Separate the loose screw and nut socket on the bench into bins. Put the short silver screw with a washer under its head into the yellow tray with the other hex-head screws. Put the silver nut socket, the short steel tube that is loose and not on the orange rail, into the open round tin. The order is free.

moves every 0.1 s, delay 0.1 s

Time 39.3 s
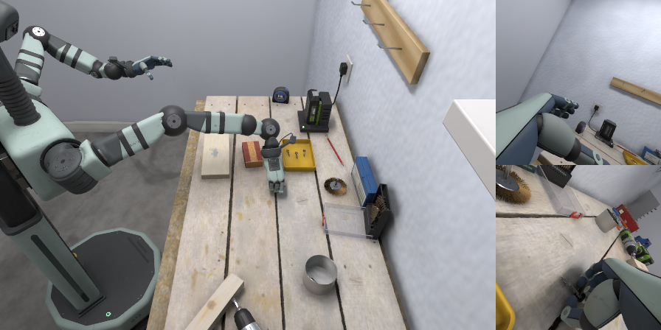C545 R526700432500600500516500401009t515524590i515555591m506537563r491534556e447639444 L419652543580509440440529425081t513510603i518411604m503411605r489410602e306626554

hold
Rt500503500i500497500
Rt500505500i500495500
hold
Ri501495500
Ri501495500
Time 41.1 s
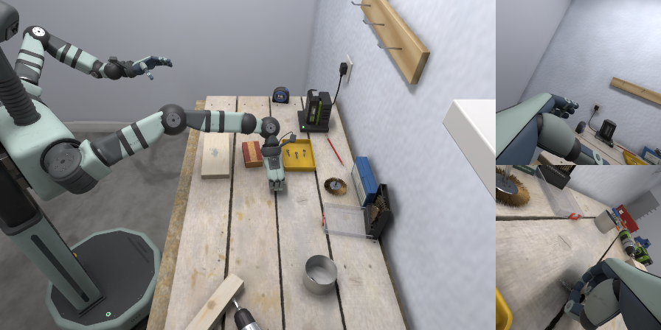C545 R526697432500600500518500402000t515531589i516543591m506537558r491534552e447637444 L419652543580509440440529425081t513510603i518411604m503411605r489410602e306626554

R498489500499493497500r500500498
R497487499499489495500
R498485499498486494500m500500498r500501498
R498484500498484493500
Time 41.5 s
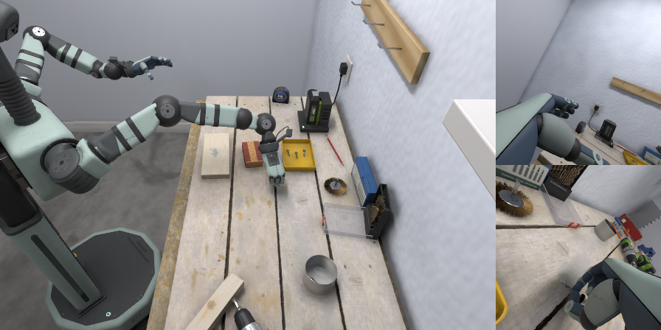C545 R526693432506600499530498405000t515531589i516543591m506537556r491534550e441628448 L419652543580509440440529425081t513510603i518411604m503411605r489410602e306626554

R499485501498483493500e480483513
R500485502497483493500
R501487503497482494500
R503489505497482494500
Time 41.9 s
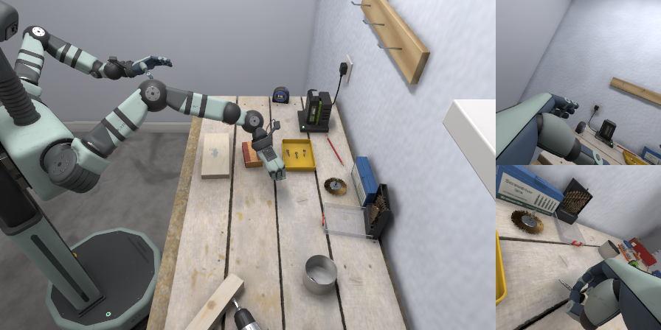C545 R526686433517598498556489418000t515531589i516543591m506537555r491535549e433621453 L419652543580508440440529425081t513510603i518411604m503411605r489410602e306626554

R504491506496483495500
R505493508496483496500
R506495510495483496500
R508496511495483496500
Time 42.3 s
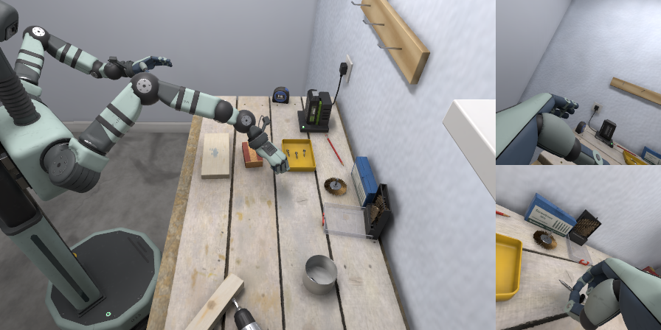C545 R529683437525597498574480436000t515531589i516543591m506537555r491535549e429620455 L419652543580508440440529425081t513510603i518411604m503411605r489410602e306626554

R509497512495483497500
R509497512494482498500
R509498512494482499500
R509498512494483500500
